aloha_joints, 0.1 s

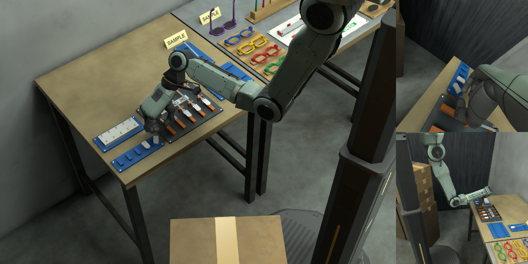R joints -2 12 86 35 -85 -70, 559 142 37, 0 0 -100, 29 96 0, 7, tips 22 38 128, 24 75 131, 8 52 89, -13 49 80. Torso joints 741. Base. Camera -288 944 1324, 43 -50 -75, -80 -60 -5
[-0.043, 0.205, 1.504, 0.604, -1.483, -1.214, 0.06, 0.022, 0.038, 0.128, 0.024, 0.075, 0.131, 0.008, 0.052, 0.089, -0.013, 0.049, 0.080, 0.741, 0.000, 0.000, 0.000]

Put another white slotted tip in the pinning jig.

[-0.135, 0.230, 1.466, 0.591, -1.416, -1.147, 0.06, 0.023, 0.038, 0.128, 0.023, 0.075, 0.131, 0.008, 0.053, 0.090, -0.013, 0.049, 0.080, 0.741, 0.000, 0.000, 0.000]
